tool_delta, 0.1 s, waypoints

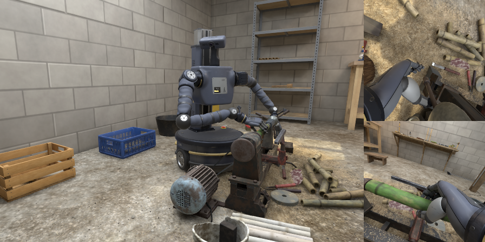R 501 334 1393, 52 83 20, 79 -38 -48, 32, tips 15 20 124, 22 67 125, 5 66 125, -11 65 122, -28 87 110. L 759 446 1781, -50 49 -71, -63 -77 -9, 96, tips 15 12 122, 21 -105 125, 4 -105 125, -13 -106 122, -28 -102 103. Base. Camera 679, 0 19 98, 100 0 0

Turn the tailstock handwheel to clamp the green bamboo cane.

R500501500500501500485t506543483i497478492m500486495r499492497l500500500 L581511462501500500500t501495501i500500500m500501500r500500500l500498500 B499500500
